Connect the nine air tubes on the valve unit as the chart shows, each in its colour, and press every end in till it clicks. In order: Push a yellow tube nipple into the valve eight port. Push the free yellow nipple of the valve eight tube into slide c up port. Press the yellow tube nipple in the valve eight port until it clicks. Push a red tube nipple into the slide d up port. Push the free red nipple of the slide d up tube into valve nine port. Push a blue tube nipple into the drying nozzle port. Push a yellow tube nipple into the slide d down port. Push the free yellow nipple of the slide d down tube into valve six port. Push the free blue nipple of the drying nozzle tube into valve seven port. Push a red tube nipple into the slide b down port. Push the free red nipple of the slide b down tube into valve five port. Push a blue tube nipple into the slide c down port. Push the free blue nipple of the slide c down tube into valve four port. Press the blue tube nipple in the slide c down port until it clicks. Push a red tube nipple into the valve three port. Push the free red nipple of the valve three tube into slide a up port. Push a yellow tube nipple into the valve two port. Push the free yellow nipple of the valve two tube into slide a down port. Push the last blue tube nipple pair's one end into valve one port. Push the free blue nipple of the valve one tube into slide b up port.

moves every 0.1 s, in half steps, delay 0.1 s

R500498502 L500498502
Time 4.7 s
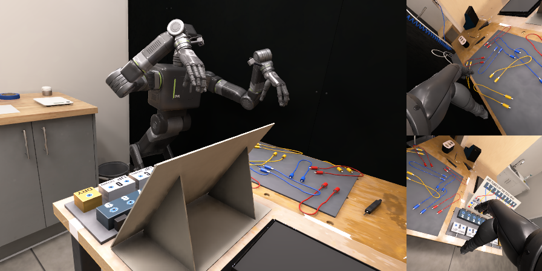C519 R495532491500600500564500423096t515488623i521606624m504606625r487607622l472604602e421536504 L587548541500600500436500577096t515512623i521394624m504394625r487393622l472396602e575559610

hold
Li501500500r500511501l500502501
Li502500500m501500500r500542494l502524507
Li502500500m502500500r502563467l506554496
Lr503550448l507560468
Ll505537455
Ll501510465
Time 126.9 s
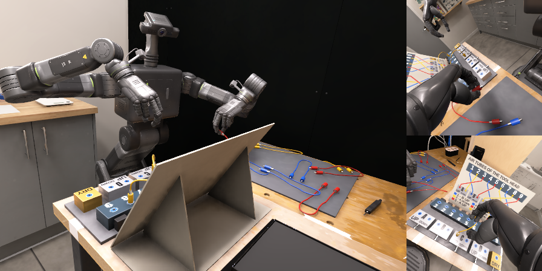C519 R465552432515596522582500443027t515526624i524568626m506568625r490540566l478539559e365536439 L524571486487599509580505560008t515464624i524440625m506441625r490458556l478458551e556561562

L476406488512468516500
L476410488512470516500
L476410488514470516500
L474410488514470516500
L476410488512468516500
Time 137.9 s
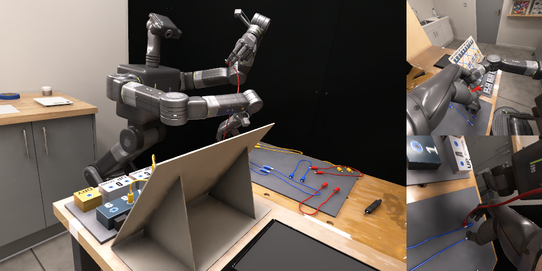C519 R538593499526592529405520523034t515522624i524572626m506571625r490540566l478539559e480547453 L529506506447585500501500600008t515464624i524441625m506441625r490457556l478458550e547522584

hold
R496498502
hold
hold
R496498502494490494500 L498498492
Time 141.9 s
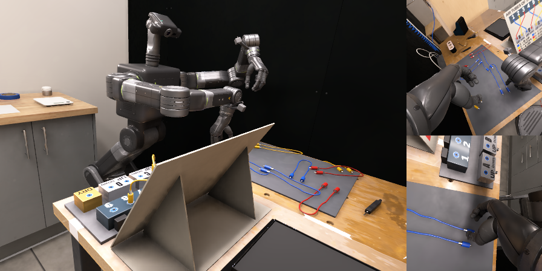C519 R534596502541590514417543464034t515522624i524572626m506571625r490540566l478539559e480541453 L559533532480598491435494575027t515474624i523432625m506432626r490460566l479461559e550530619

L530542528510468486500
L526536526508470486500
L522530522508474488500
L518524518506478490500
L514520514506484492500
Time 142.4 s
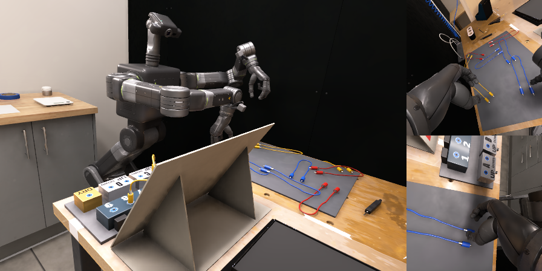C519 R534595502541590514417543464034t515522624i524572626m506571625r490540566l478539559e480541453 L568544540494600495416498554027t515474624i523432625m506432626r490460566l479461559e548533625

L506512508504490494500
hold
hold
hold
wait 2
L496498496
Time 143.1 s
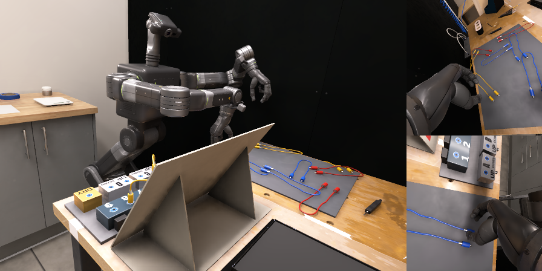C519 R534595502541590514417543464034t515522624i524572626m506571625r490540566l478539559e480541453 L571547542498600497412500547027t515474624i523432625m506432626r490460566l479461559e548533626

hold
hold
hold
R498488498504510502500
R496478496510522506500
R496472492514530508500
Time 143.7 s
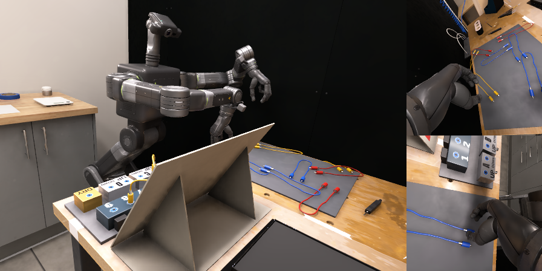C519 R534595502541590514416543466034t515522624i524572626m506571625r490540566l478539559e480541453 L570547541498600497412500547027t515474624i523432625m506432626r490460566l479461559e548533625

R496472492516532508500
R498468492516534508500
R496468492518536510500
R496468490516536510500
R494470490516536508500
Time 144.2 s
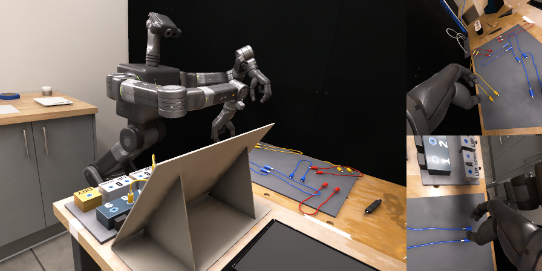C519 R533588500538591515408539498034t515522624i524572626m506571625r490540566l478539559e478541451 L570547541498600497412500547027t515474624i523432625m506432626r490460566l479461559e548533625

R494472488514536506500
R492474486514536506500e480494478
R490472484514536506500
R490472484512538504500
R490474484512538504500
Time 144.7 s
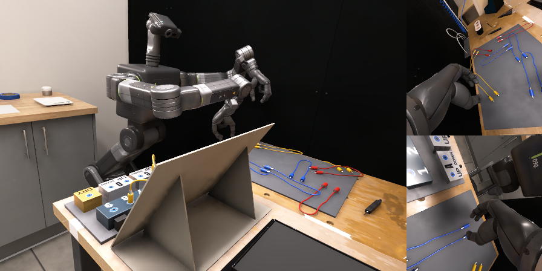C519 R532581497537592515411531532034t515522624i524572626m506571625r490540566l478539559e474540446 L570547541498600497412500547027t515474624i523432625m506432626r490460566l479461559e548534625

R490476484512538504500
R488476482512536504500
R488476482510538502500
R488476482510538502500
R488476482510538504500e464492474
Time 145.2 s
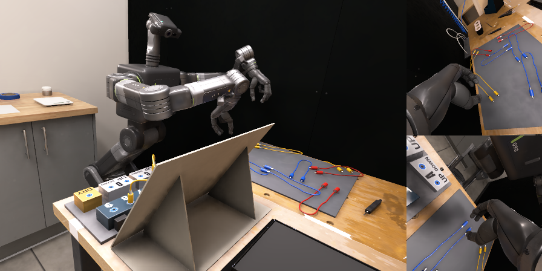C519 R530575493539591511426524563034t515522624i524572626m506571625r490540566l478539559e467540440 L570547541498600497412500547027t515474624i523432625m506432626r490460566l479461559e548533625

R488476482510538504500
R488476482510538502500 L498496500
R488478482510538502500
R486478480510538502500
R486478480508538502500
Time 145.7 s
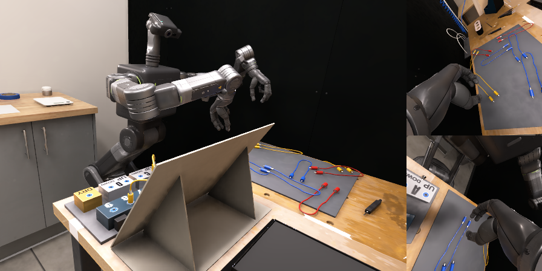C519 R527569488539592505451516586034t515522624i524572626m506571625r490540566l478539559e457539434 L570547541498600497412500547027t515474624i523432625m506432626r490460566l479461559e549533625

R486478480508538502500
R486480480508538502500
R486480480508538502500e458488482
R484480478506538502500
R484480478506540502500
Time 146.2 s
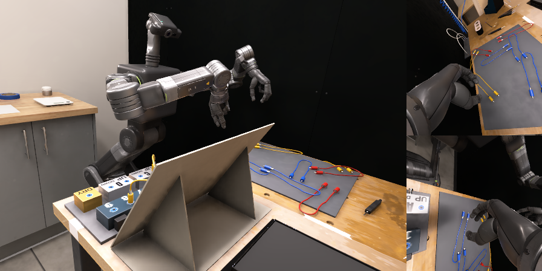C519 R524565482538592499483508598034t515522624i524572626m506571625r490540566l478539559e447538429 L570547541498600497412500547027t515474624i523432625m506432626r490460566l479461559e549534625

R482482478506540502500
R482482478506540502500
R482484476506538502500
R484484476504538502500
R482484476504540502500
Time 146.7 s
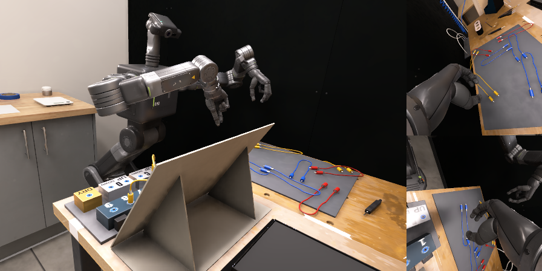C519 R520560476534593491518503598034t515522624i524572626m506571625r490540566l478539559e436536426 L570547541498600497412500547027t515474624i523432625m506432626r490460566l479461559e549534625

R482484476504540502500
R482486476506538504500e460486494
R484486478508538504500
R484486478508538504500
R484490478508538504500
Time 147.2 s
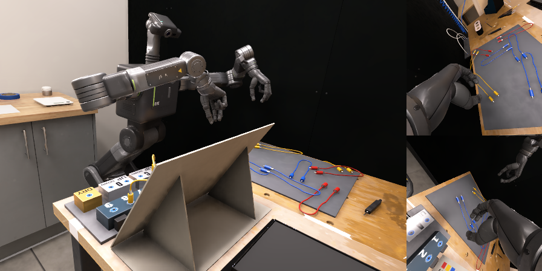C519 R516557470527595485550499586034t515522624i524572626m506571625r490540566l478539559e426533424 L570547541499600497412500547027t515474624i523432625m506432626r490460566l479461559e548533625

R484488476510538504500
R484490478512538504500
R484490478512536504500
R482490478514536506500
R484492478514536506500
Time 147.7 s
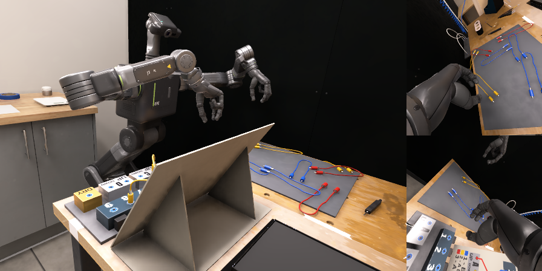C519 R511555464519597486576494565034t515522624i524572626m506571625r490540566l478539559e418533424 L570547541498600497412500547027t515474624i523432625m506432626r490460566l479461559e549533625

R484492480516536506500
R484494480516536506500
R484494480516536504500
R484494478516536504500
R484494478518536504500
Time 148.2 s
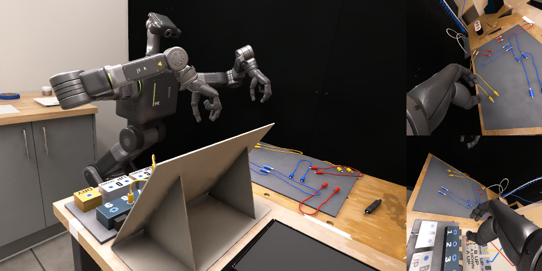C519 R507554458511599496593491536034t515522624i524572626m506571625r490540566l478539559e412533424 L570547541498600497412500547027t515474624i523432625m506432626r490460566l479461559e549533625

R484494480518534506500
R484496480518534506500
R484494480518534506500
R484496480518534504500
R484496480516534504500
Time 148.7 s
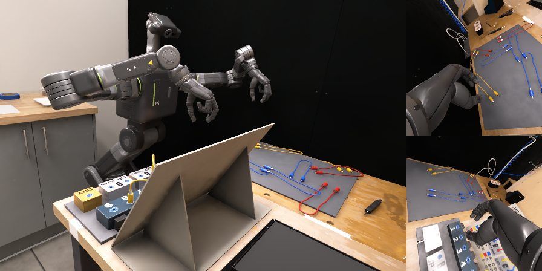C519 R503553453507599509600492504034t515522624i524572626m506571625r490540566l478539559e406534424 L570547541499600497412500547027t515474624i523432625m506432626r490460566l479461559e549533625

R484496480516534506500e478496504 Le500500502
R486494482516532506500
R488494486514528504500
R490496490510522502500
R492498492508514502500
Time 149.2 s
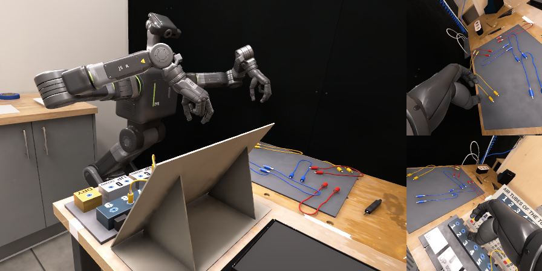C519 R500552448508597522597498475034t515522624i524572626m506571625r490540566l478539559e401534425 L570547541499600497412500547027t515474624i523432625m506432626r490460566l479461559e549533625

R494498496504508502500
hold
hold
hold
hold
hold
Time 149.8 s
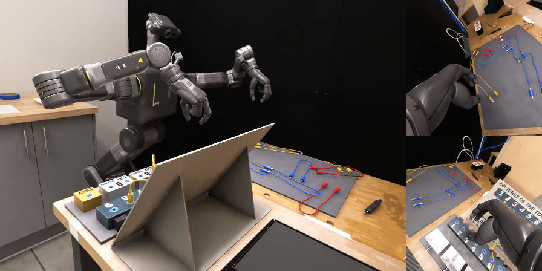C519 R499552447508597524595500468034t515522624i524572626m506571625r490540566l478539559e400534425 L570547541499600497412500547027t515474624i523432625m506432626r490460566l479461559e549533625

R500496500502500500500
R504494492504502498500
R508492482508506496500
R510490468512508494500
R511488454518510494500
R513484440522514490500
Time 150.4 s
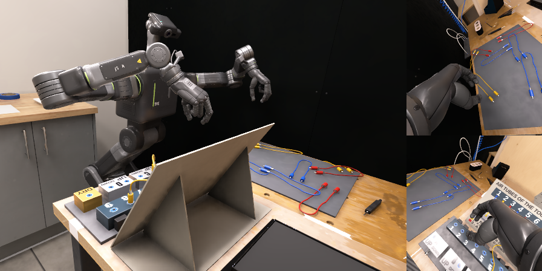C519 R501551444511595529594499465034t515522624i524572626m506571625r490540566l478539559e400535425 L570547541499600497412500547027t515474624i523432625m506432626r490460566l479461559e549533625

R515482426524518488500
R513482412526520486500e494516500 Le500502500
R507484396528524482500e494520502
R499486380528528480500e490520502
R488486366526532478500e488518504
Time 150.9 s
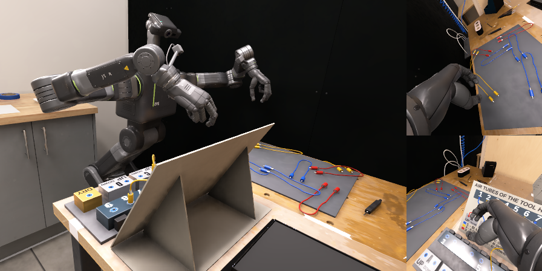C519 R505547423528584547587499451034t515522624i524572626m506571625r490540566l478539559e398538425 L570547541499600497412500547027t515474624i523432625m506432626r490460566l479461559e549533625

R476490354526536476500
R460494342524542474500
R444500335522546474500
R426504333520548474500
R406510333516550476500
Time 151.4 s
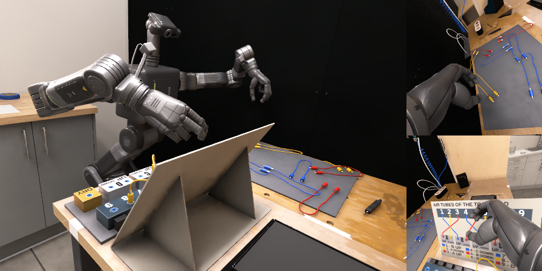C519 R498545385560563549566496425034t515522624i524572626m506571625r490540566l478539559e395541426 L570547541499600497412500547027t515474624i523432625m506432626r490460566l479461559e549533625

R388514339512552478500
R374516347510552478500
R360518360506554480500
R355520378504552484500
R353518394502550488500
